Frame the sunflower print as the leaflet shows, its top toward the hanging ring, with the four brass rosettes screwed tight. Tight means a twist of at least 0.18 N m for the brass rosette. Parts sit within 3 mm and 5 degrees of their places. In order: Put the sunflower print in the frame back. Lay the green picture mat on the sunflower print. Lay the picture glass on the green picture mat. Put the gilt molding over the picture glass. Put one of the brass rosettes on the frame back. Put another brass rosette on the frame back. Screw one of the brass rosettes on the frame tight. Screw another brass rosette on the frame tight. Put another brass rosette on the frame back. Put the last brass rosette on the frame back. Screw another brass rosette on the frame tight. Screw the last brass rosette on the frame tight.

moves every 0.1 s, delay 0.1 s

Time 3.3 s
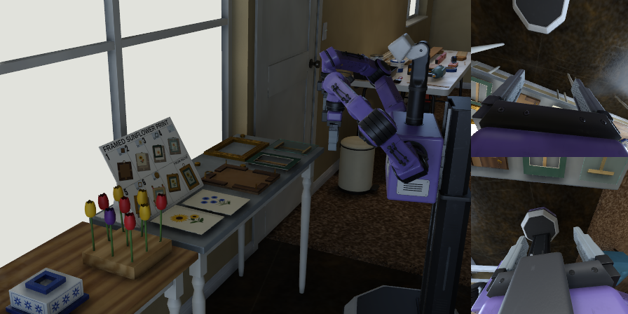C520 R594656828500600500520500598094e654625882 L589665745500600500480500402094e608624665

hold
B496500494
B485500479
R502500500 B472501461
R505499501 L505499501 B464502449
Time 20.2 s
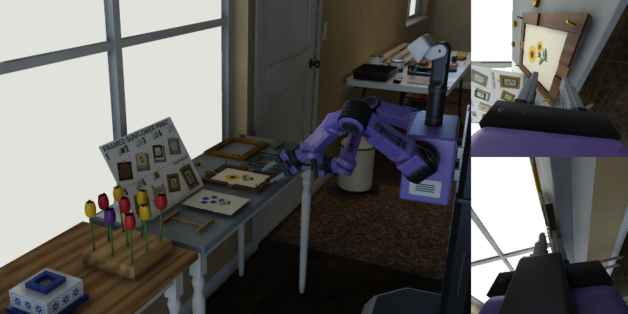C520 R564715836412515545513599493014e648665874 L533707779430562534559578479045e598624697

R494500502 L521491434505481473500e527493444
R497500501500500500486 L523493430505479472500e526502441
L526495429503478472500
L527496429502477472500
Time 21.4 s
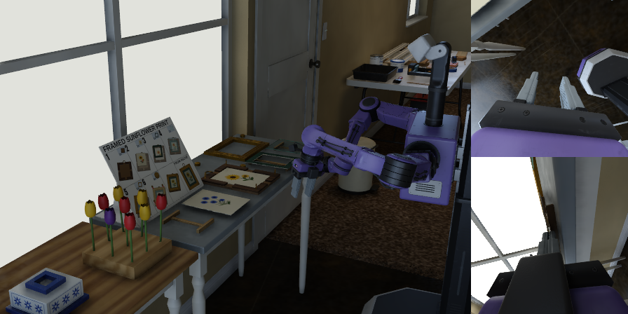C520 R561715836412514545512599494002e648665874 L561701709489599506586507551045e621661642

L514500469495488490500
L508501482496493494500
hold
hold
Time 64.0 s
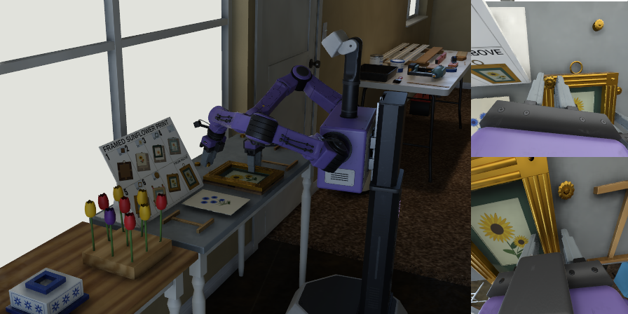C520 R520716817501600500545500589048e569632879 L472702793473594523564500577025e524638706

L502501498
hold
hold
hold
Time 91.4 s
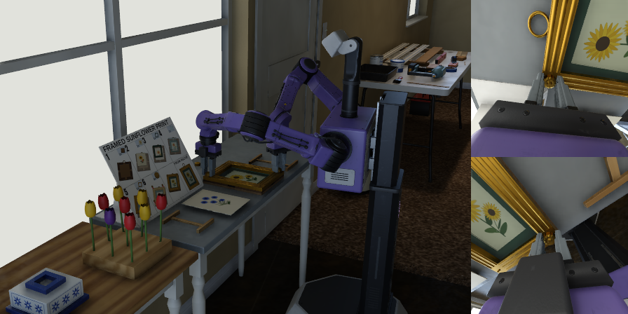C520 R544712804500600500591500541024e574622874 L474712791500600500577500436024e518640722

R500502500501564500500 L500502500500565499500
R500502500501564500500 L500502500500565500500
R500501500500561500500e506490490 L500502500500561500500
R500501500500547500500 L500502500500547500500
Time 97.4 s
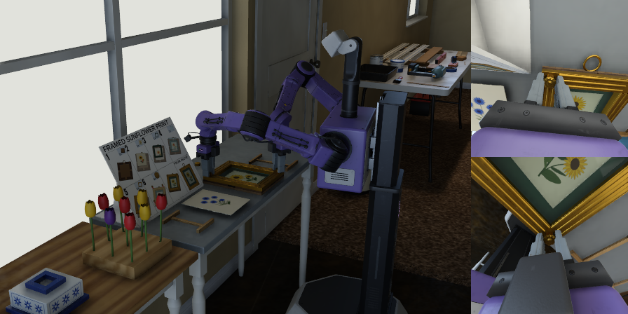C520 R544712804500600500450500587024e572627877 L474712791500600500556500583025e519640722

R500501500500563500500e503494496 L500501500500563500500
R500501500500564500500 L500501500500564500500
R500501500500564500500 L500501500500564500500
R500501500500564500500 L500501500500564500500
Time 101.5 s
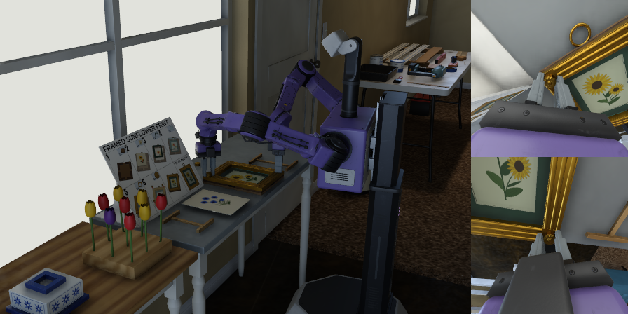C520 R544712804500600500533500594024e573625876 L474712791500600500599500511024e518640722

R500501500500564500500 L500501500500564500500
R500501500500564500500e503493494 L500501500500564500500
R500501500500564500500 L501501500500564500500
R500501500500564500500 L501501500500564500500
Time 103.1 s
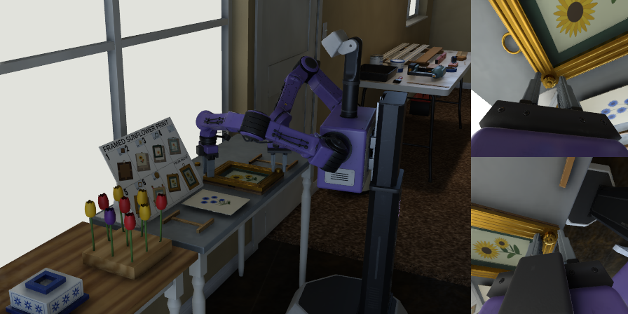C520 R544712804500600500600500509034e574622874 L474712791500600500552500414034e518640722

R500500500500436500500e497505503 L500501500500436500500
R500500500500436500500 L500501500500436500500
R500500500500436500500 L500501500500436500500
R500501500500436500500 L500500500500436500500
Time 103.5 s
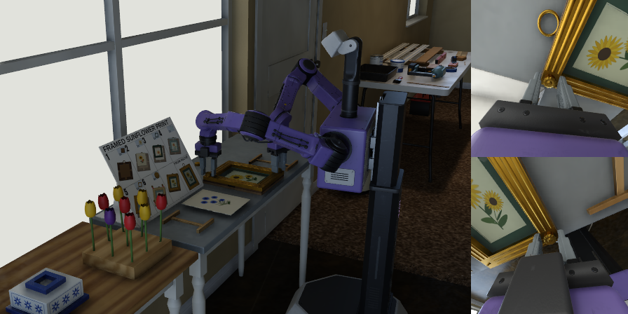C520 R544712804500600500554500584034e573625876 L474712791500600500599500489034e518640722

R500501500500436500500 L500500500500436500500
R501501500501436500500e498503501 L500500500500436500500
R500500500501439500500 L501501500500439500500
R500501500500453500500 L501501499499453500500
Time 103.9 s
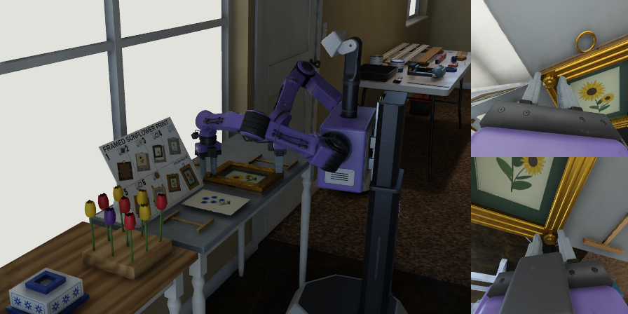C520 R544712804500600500485500599034e572627877 L474712791500600500582500557034e518640722

R500501500500474500479 L500501500499474500479
R500501500500509500500 L500500500500509500500
R500500500500539500500 L500501500500539500500
R500500500500558500500e503494496 L500501500500558500500
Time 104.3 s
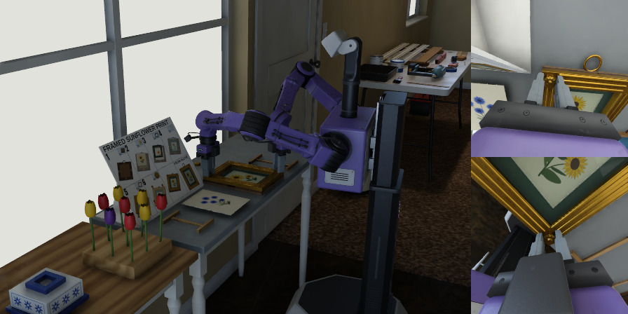C520 R544712804500600500450500587024e571627877 L474712791501600499556500583024e518640722

R500501500500563500500 L500501500500564500500
R500501500500564500500 L500501500501564500500
R500501500500564500500 L500501500501564500500
R500501500500564500500e503493495 L500501500500564500500
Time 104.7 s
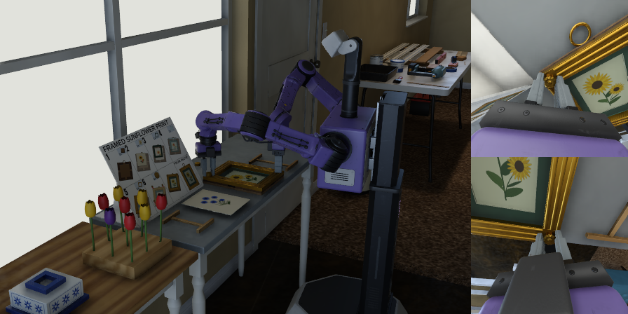C520 R544712804500600500523500597024e572625876 L474712790500600499598500521024e518640722

R500501500500564500500 L501501500500564500500
R500501500500564500500 L501501500500564500500
R500501500500564500500 L501501500500564499500
R500501500500564500500e504492493 L501501500500564499500
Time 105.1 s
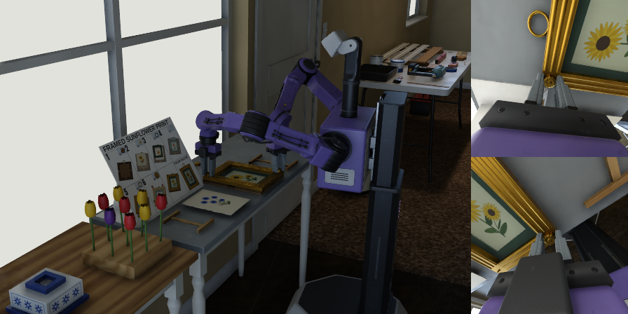C520 R544712804500600500591500541024e574623875 L474712791500600500577500436024e518640721

R500501500500564500500 L501501500500564499500
R500501500500564500500 L501501500500564499500
R500501500501562500500 L501501500500561500500
R500501500501547500500 L501501500500547500500
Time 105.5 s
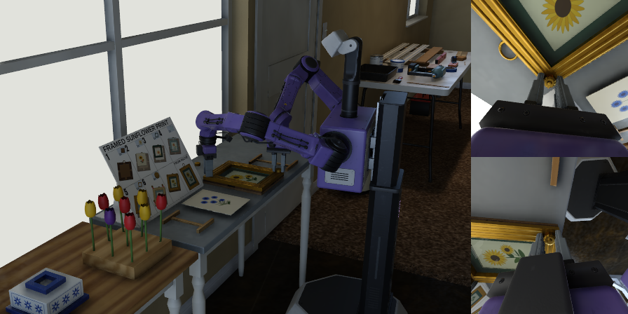C520 R544712804500600500592500462024e575620872 L473712791500600500506500400024e518641721

R500501499500527500510 L501501500500527500510
R500500499500492500509e501500500 L500501499500493500500
R500500500500462500500 L500501500500462500500
R500500500500442500500 L500500500500442500500e501497502
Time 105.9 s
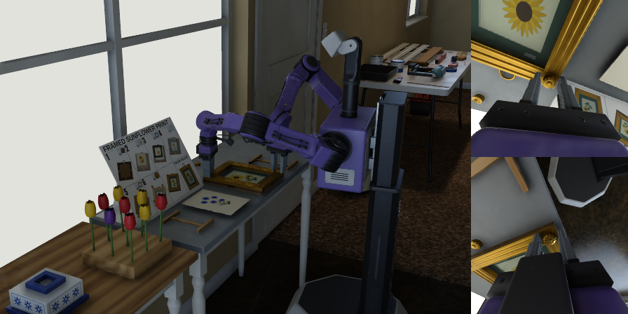C520 R544712804500600500582500443034e575620872 L474712790500600500485500401034e518641721

R500500500500436500500 L500499500500437500500
R500500500500436500500 L500499500500436500500
R500500500500436500500e497506505 L500500500500436500500
R500500500500436500500 L500501500500436500500
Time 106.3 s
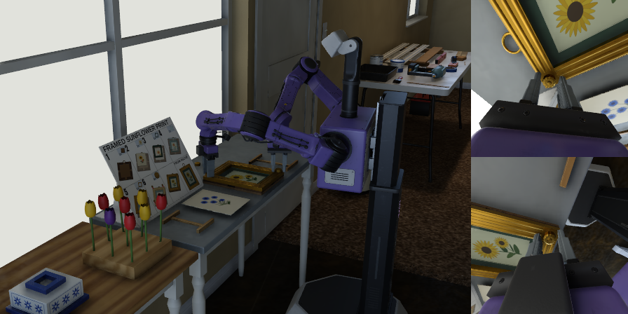C520 R544712804500600500598500519034e574623874 L474712791500600500560500420034e519640722

R500500500500436499500 L500501500500436500500
R500501500500436499500 L501500500500436500500
R500501500500436500500e498505503 L500500500500436500500
R500501500500436500500 L500500500500436500500
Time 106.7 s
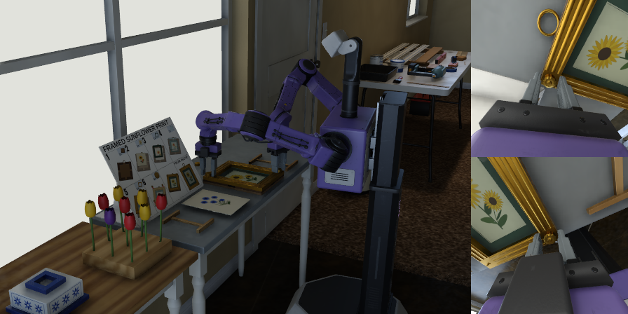C520 R544712804500600500553500585034e572625876 L474712791500600500599500489034e519640722

R501500500500436500500 L500501500500436500500
R500500500500436500500 L500501500500436500500
R500501500500439500500 L500501500500439500500
R500501500500453500500e499501501 L500500500500453500500
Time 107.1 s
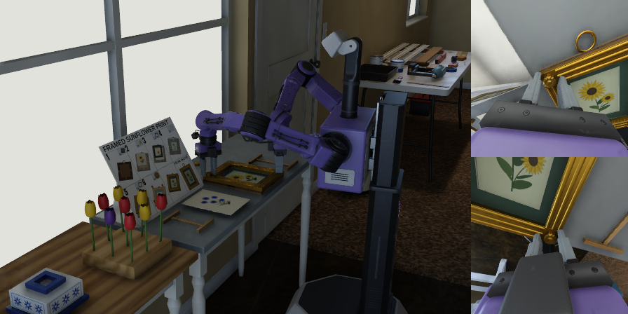C520 R544712804500600500475500597034e572627877 L474712791500600500576500565034e519640722

R500501500500474500479 L501500500500474501478
R500500500500510500500 L501500500500510501500
R501501500500541500500 L500501500500541500500
R501501500500561500500 L500502500500561500500
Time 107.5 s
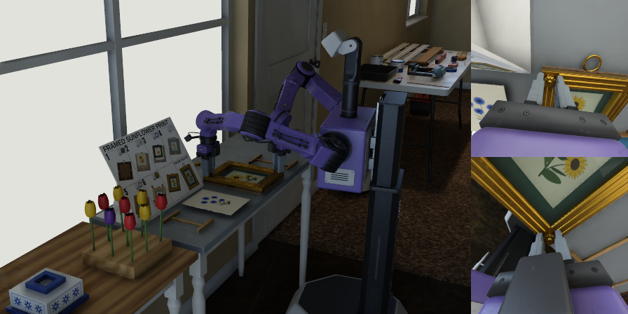C520 R544712804500600500450500587024e572627877 L474712791500600500556500583024e519640721

R500501500500567500500e502494496 L500502500500567500500
R500501500500568500500 L500502500500568500500
R500501500500568500500 L500501500500568500500
R500501500500568500500 L500501500500568500500
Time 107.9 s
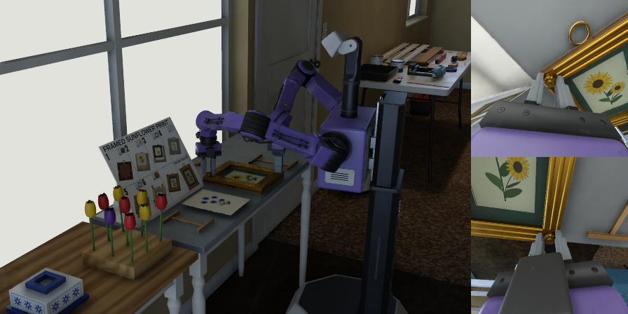C520 R544712804500600500526500596025e572625876 L474712790500600500598500518025e518640721

R500501500500564500500e504493495 L501501500500564500500
R500501501500544500500 L501501500499544500500
hold
R500500500500506500500 L501501500500506500500
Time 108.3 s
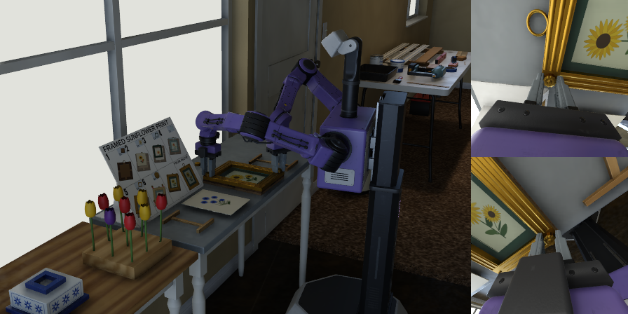C520 R544712804500600500586500551024e573623875 L473712791500600500584500445025e518640721

hold
hold
hold
hold
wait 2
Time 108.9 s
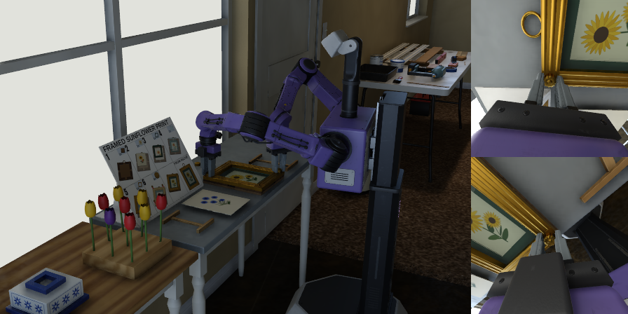C520 R544712804500600500588500547024e573623874 L473712791499600500581500441024e518640721

hold
R500499499500523500500 L501500500500522499500
R500499499500545500500 L501500500500545499500
R500499500500561500500 L502500500500561499500
R499499500500564501500e505491494 L502500500500565500500
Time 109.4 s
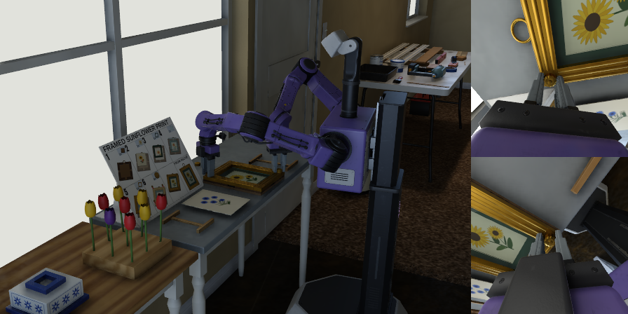C520 R544712803500600500599500515025e574623874 L473712791500600500557500418025e518641721

R499500500500565500500 L502500499500565500500
R498500500500562500500 L501500499500561500500
R498500501500545500500 L501500500499544499500
R498500501501525501500 L501500500499524499500
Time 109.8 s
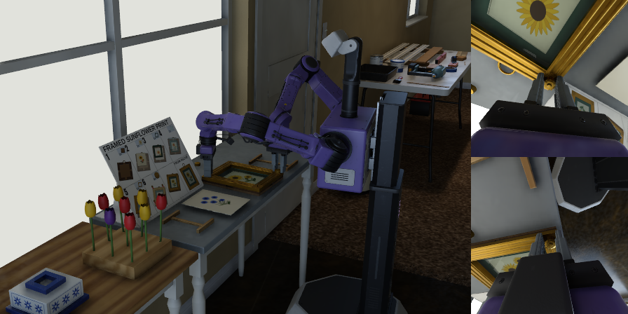C520 R545712803500600500581500442025e575620872 L473712790500600500482500402025e518641721

hold
R498500501500503501500 L501500501500503500500
hold
hold
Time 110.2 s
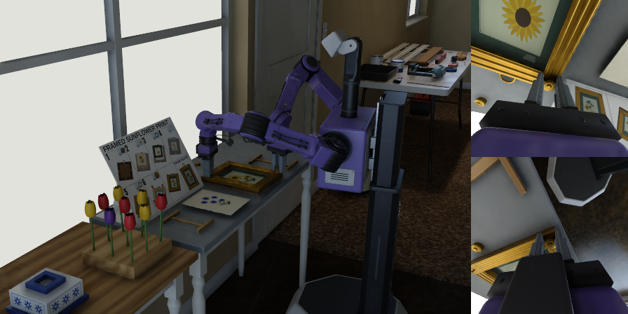C520 R545712803500600500573500431024e575620872 L474712790500600500470500405024e518641721

L501500501500481500510
L501500501500461500500
L501500500500447500500
L500500500500444500500e501497501
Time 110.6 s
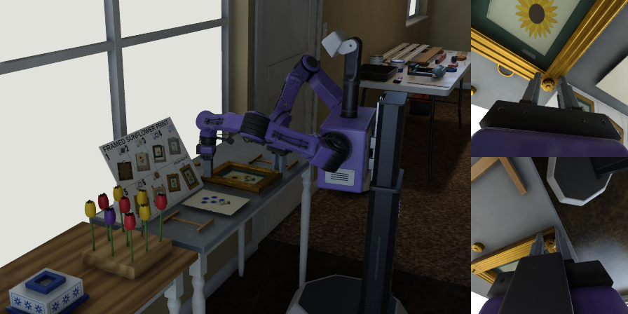C520 R544712803500600500573500431024e575620872 L474712791500600500499500400034e518641721

L500500500500444500500
L499500500500444500500
L499501500500445500500
L499501499500444500500
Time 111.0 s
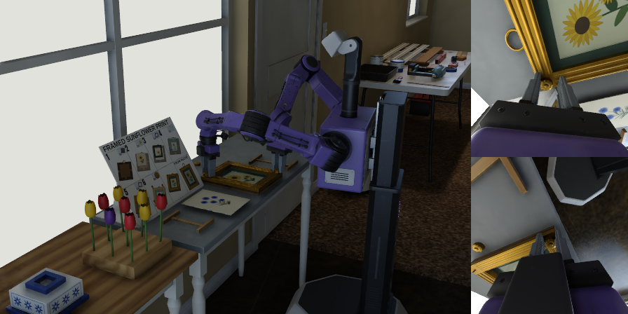C520 R544712804500600500573500431024e575619872 L474712791500600500571499429035e518640722

L500501499500444500500
R500500500500500500510 L500501499500447501500
R500499500 L501501499500459500500
R501499500500503500479 L501501499500476500478
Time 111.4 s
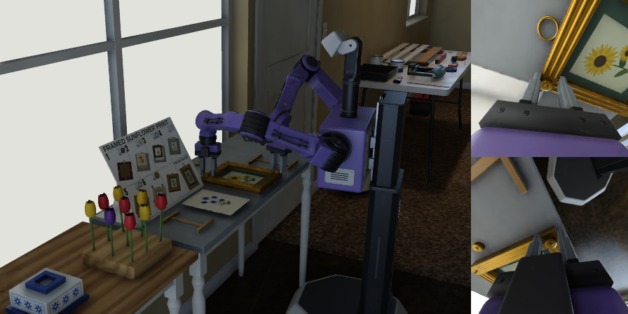C520 R544712804500600500573500431034e575619872 L473712791500600500599500487035e518640722

R501500500500517500500e504495495 L501501499500504500500
R501501500500534500500 L501501500500528500500
R500501500500545500500 L501501500500544500500
R498501500501546500500 L501501501500546499500
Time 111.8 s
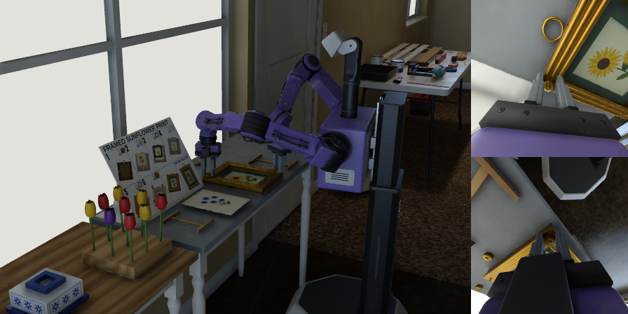C520 R545712803500600500552500415025e577618871 L474712790500600500597500474025e518640721

R498501501501532500500 L500501501500533500500
R499501501500516500500 L500501501500516500500
hold
hold
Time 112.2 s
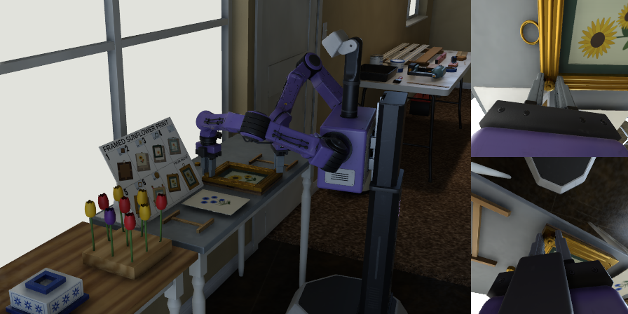C520 R544712803500600500520500402025e577617869 L474712790500600500581500441024e518640721

hold
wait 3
R500501501500523500500e504494494 L499501500500523500500
R500501501500545500500 L499501500500546500500
R500501501501561500500 L499501500500562500500
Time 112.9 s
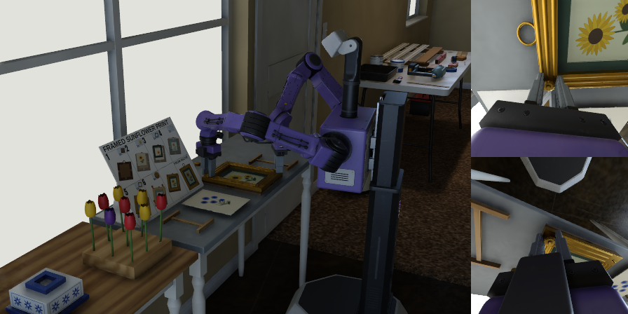C520 R544712803500600500505500400025e578616869 L474712790500600500571500430025e518640722

R500500501501564500500 L500501500500564500500
R499500502501565500500e510487484 L501501500499565499500
R500500502500562500500 L501501501500561500500
R500501501500545500500 L500500501500544500500
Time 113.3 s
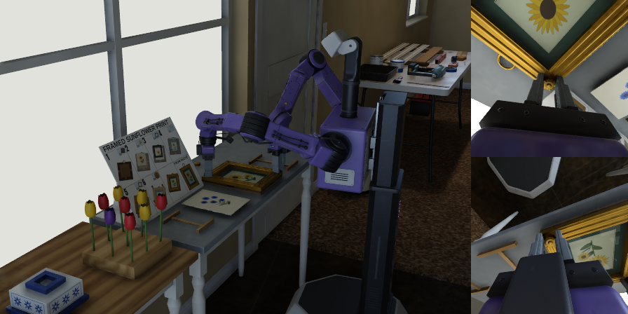C520 R544712803500600500425500433025e582611862 L474712790500600500490500401025e518641721

R501500501500524500512 L500500500500524500513
R501500501
hold
hold
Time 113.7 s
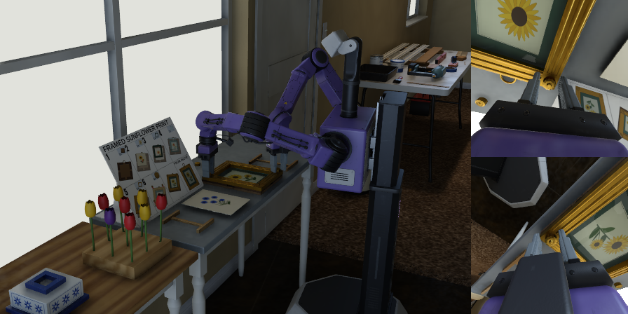C520 R544712804500600500413500450037e583610861 L474712791500600500469500405038e518641721

hold
hold
R500498500500491500500 L500497501500490499500
R500494501500480500500 L501493502499478497500
R498488505500465500500e502503514 L500486508500463495500
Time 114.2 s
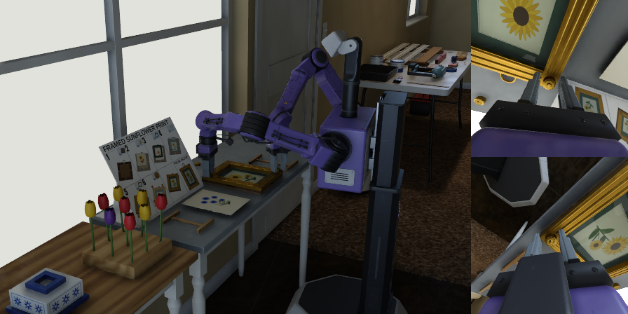C520 R544711804500600500416500445037e583610861 L474711791501600500476500403038e518641722

R494484510500455500508e503505520 L498482516500452493508
R488484520500449500500e503508527 L494482531501445492500
R482486530500447500500e502511532 L490486545502443492500
R476491541500447500500e503513534 L486492558504443493500
